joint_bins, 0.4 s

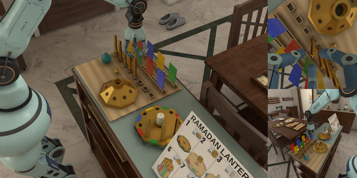R joints 4 30 92 0 53 -122, 529 -37 190, 0 -1 -100, -47 88 0, 31, tips 0 -23 146, 20 12 146, -20 12 147. Torso joints 310. Base. Camera 29 -915 1052, 33 59 -74, 87 -50 -1

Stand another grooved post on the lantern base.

122 136 126 127 122 127 55 128 128 128 128 128 128 128 128 128 128 128 128 128
